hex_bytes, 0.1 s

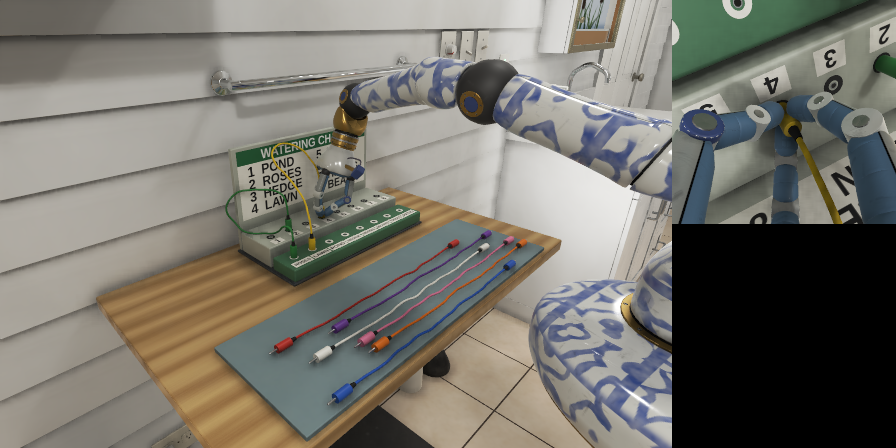R -34 374 893, -30 94 -17, -95 -30 7, 7, tips 0 -9 144, 12 4 146, -10 8 146. Base. Camera 446, -1 42 91, 100 1 0

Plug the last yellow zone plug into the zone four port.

80A8137C5800800800EC78007C282A84A8258587BD83285B800800800
